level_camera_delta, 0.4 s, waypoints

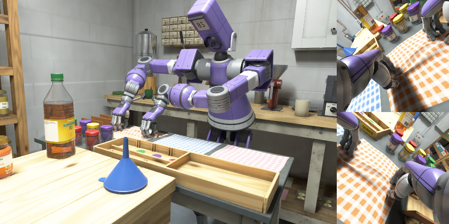R -232 318 1216, 2 100 3, -50 4 -86, 22, tips 15 29 124, 21 64 125, 4 67 125, -12 61 121. L -85 318 1121, 0 100 0, 64 0 77, 33, tips 15 -23 124, 21 -70 125, 4 -71 125, -12 -71 122. Base. Camera 333, 0 18 98, 100 -3 0

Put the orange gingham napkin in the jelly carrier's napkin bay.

R500500500500500500501t500500500i500500500m500500500r500500500 L500490500500500500499t500500500i500499500m500502500r500500500 B500500500
